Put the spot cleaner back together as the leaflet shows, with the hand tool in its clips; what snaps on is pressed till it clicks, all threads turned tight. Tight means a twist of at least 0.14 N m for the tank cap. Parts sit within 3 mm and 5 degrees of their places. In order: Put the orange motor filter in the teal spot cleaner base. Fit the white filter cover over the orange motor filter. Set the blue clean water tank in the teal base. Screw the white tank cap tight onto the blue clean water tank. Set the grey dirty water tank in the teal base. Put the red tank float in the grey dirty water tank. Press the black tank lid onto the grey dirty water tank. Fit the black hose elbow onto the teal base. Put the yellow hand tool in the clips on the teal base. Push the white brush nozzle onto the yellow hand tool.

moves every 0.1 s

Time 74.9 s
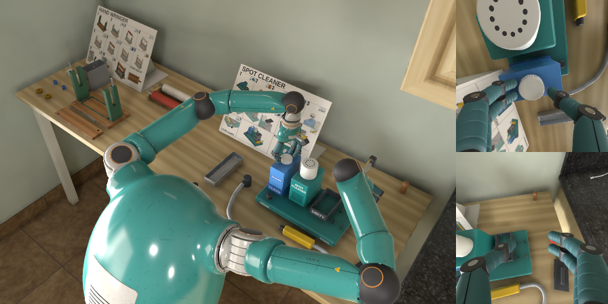C544 R600742466546576545570500429051t500465645i512534646m488534646e574704365 L550762522501600499425500433048t500534646i512468647m488468647e477717535

L499496499499443500500
L499496499500443500500
L500498499500443500500
L501499499500442499500
L501500499500442499500
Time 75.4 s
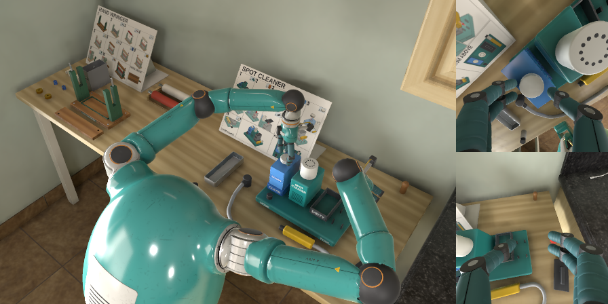C544 R600742466546576545570500429051t500465645i512534646m488534646e574704365 L549761521501600498514498401048t500534646i512468647m488468647e477716535

L501500499500442500500
L500500499500442500500
L501500499500443500500
L501500500500443500500
L501500500500442500500
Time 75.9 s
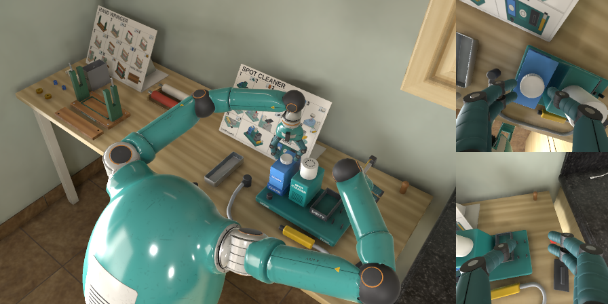C544 R600742466546576545570500429051t500465645i512534646m488534646e574704365 L550761521502600499597498477048t500534646i512468647m488468647e477715535

L501500500500442499500
L501500500500443499500
L501500501500443500500
L501499502500442500500
L501499501500442500500
